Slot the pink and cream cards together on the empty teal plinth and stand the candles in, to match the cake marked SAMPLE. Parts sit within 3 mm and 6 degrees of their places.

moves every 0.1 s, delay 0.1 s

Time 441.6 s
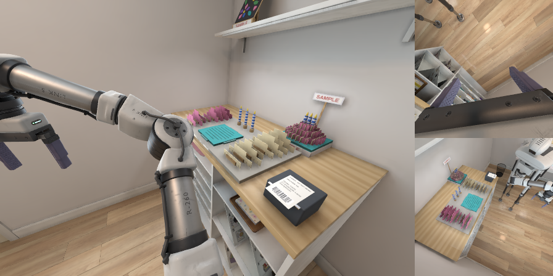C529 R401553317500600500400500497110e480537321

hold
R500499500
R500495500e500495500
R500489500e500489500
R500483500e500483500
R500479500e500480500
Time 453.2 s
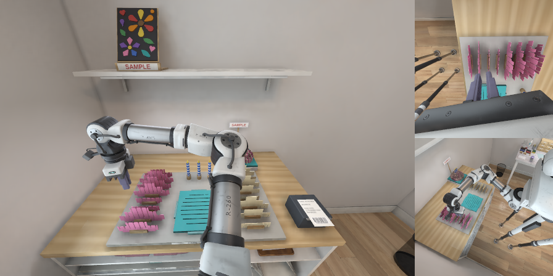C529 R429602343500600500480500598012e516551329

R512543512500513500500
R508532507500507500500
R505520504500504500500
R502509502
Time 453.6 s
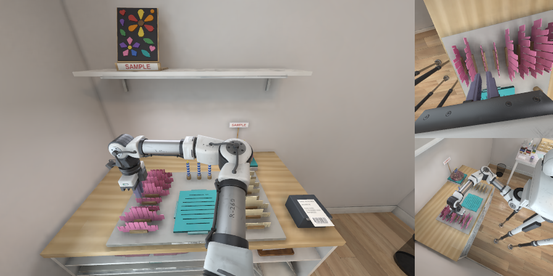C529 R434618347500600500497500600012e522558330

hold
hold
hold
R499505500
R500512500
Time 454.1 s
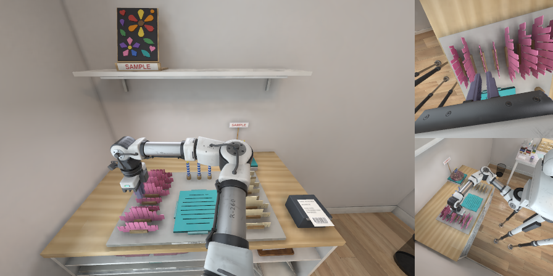C529 R434619348500600500498500600012e522559330

R500525500
R500534500
R500540500
R500538500501500500500
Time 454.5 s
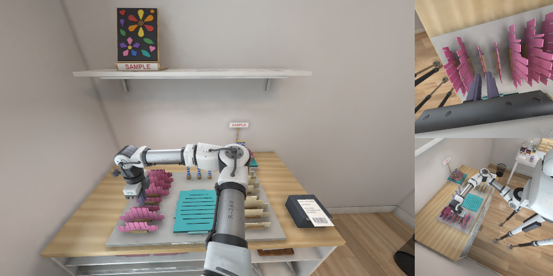C529 R434630348500600500498500600012e522563331

R500529500
R500518500
R500508500
hold
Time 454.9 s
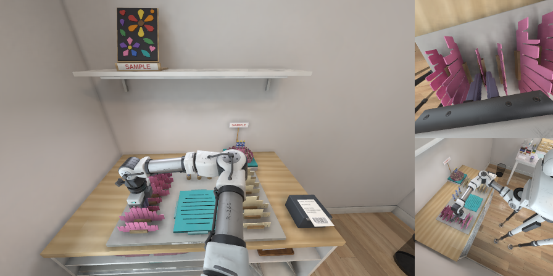C529 R434641348500600501498499600012e521569333

hold
R500500500500500500488
hold
hold
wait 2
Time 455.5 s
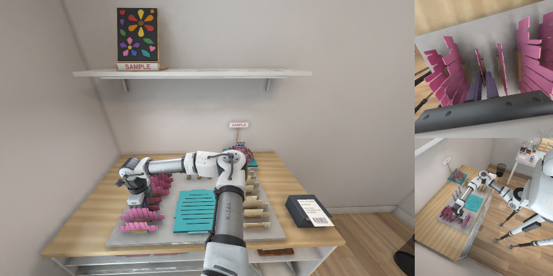C529 R434641348500600501498499600004e521569333

hold
R500499500
R500494500
R501486500
R505475499
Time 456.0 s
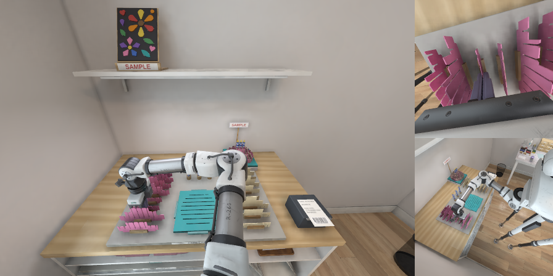C529 R434641348500600501498499600001e521569333

R511466497
R524466494
R537471490
R548480488
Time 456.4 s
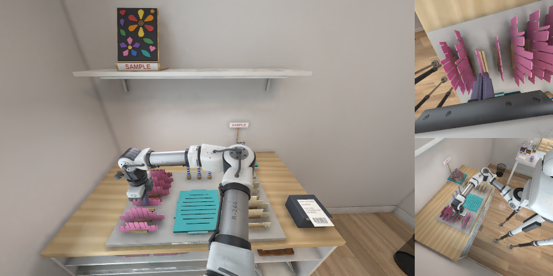C529 R439628347500600501498499600001e527562330

R553488487499500499500
R554494486
R554498486500500499500e548501470
R555501485500500499500
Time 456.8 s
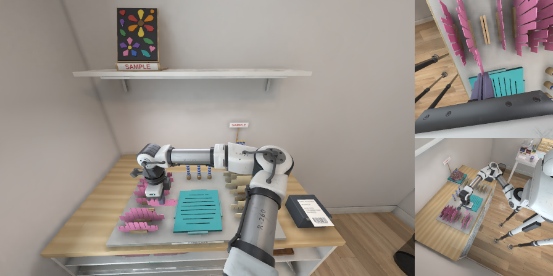C529 R460622341501600500498500600001e547558320

R555504486
R553507487499500498500
R548512488
R534520491
